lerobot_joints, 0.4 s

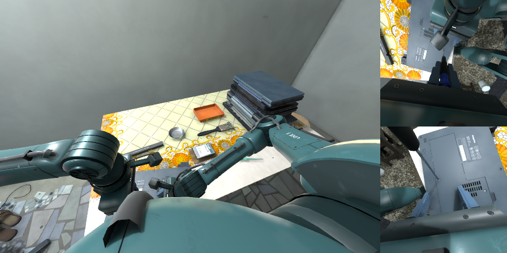R joints 59 31 -108 126 28 -51 35, 264 32 39, 15 55 -82, 97 -25 1, 66. L joints 78 31 -84 136 82 -98 7, 267 77 189, 1 1 -100, -99 14 -1, 17. Torso joints 383. Base. Head -20 45. Camera 105 -28 573, 67 -24 -71, -34 -94 0
{"right_j1.pos": 58.9, "right_j2.pos": 31.3, "right_j3.pos": -107.6, "right_j4.pos": 125.8, "right_j5.pos": 28.2, "right_j6.pos": -50.6, "right_j7.pos": 35.0, "right_grip.pos": 60, "left_j1.pos": 78.1, "left_j2.pos": 30.6, "left_j3.pos": -84.2, "left_j4.pos": 136.1, "left_j5.pos": 82.3, "left_j6.pos": -97.6, "left_j7.pos": 6.6, "left_grip.pos": 15, "t1.pos": 382.8, "forward.pos": 0.0, "left.pos": 0.0, "turn_left.pos": 0.0, "pan.pos": -20.1, "tilt.pos": 44.9}

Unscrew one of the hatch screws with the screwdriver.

{"right_j1.pos": 58.6, "right_j2.pos": 31.1, "right_j3.pos": -107.6, "right_j4.pos": 125.5, "right_j5.pos": 27.7, "right_j6.pos": -50.8, "right_j7.pos": 35.1, "right_grip.pos": 60, "left_j1.pos": 74.3, "left_j2.pos": 30.1, "left_j3.pos": -81.7, "left_j4.pos": 136.2, "left_j5.pos": 80.7, "left_j6.pos": -100.3, "left_j7.pos": 63.3, "left_grip.pos": 0, "t1.pos": 382.2, "forward.pos": -0.1, "left.pos": 0.0, "turn_left.pos": 0.0, "pan.pos": -20.1, "tilt.pos": 44.9}
